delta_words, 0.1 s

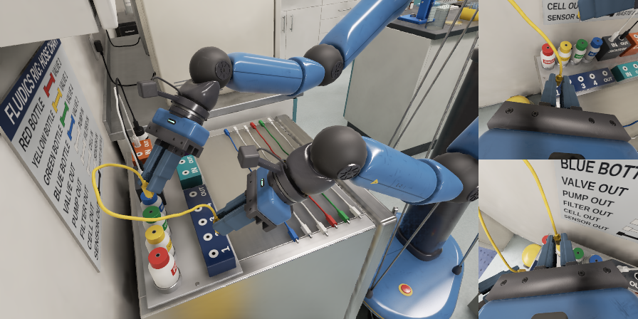R -171 318 355, -49 63 -61, -79 -3 61, 13. L -53 383 318, -78 62 0, 3 4 100, 13. Base. Camera 517, -4 62 79, 100 7 0

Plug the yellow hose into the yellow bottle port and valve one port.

R left 9 down 21 near 11 tipnear 3 cw 1 tipleft 1 close 13 L left 9 down 20 tipaway 2 ccw 2 tipleft 3 close 13 B500500500
